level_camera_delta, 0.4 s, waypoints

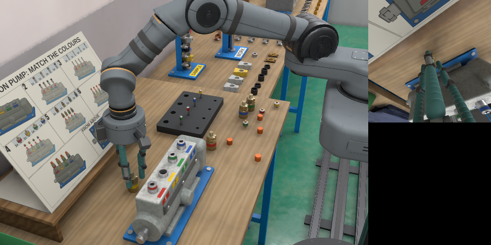R -161 704 802, 0 100 0, 18 0 98, 38. Base. Camera 1512, -2 56 83, 100 3 0

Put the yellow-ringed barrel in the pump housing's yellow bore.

R502464505499498504490
